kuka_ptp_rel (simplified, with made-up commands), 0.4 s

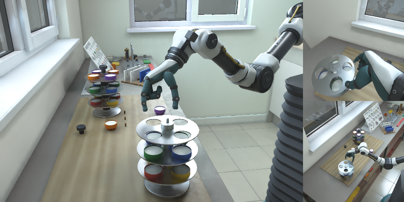R joints 54 -4 76 3 -80 36, 708 -150 222, 19 45 -87, 92 -39 0, 47, tips 15 4 124, 15 89 126, 6 43 74, -10 40 66, -21 39 59. Torso joints 316. Base. Camera 1083 428 504, -48 -80 -36, -85 52 -1

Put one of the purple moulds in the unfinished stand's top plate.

PTP_REL {A1 -4.33, A2 4.69, A3 -4.64, A4 4.92, A5 8.62, A6 -2.57}
GRIP(46.8)
